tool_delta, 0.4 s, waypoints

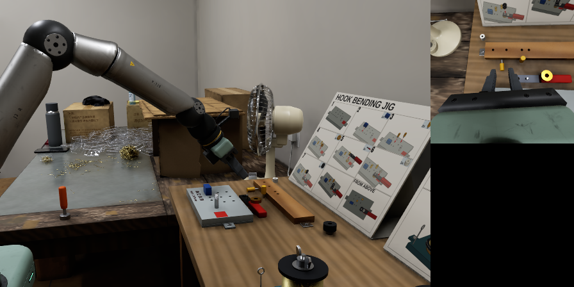R 66 313 1053, 59 78 20, 32 0 -95, 27. Base. Camera 374, 0 21 98, 100 1 0

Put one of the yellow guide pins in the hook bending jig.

R504499515500501500500 B500500500
